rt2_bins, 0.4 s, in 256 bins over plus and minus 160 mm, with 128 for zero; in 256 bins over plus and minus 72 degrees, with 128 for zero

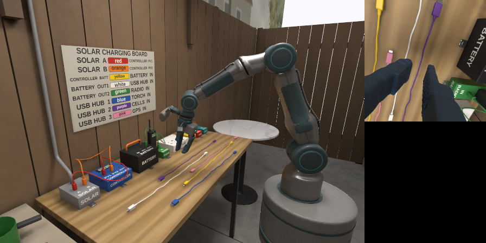R 513 249 119, 25 1 -97, 96 15 25, 23. Base. Camera -119 931 513, 64 -72 -27, -74 -67 0

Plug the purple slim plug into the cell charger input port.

0 128 128 128 128 128 128 191 145 28 128
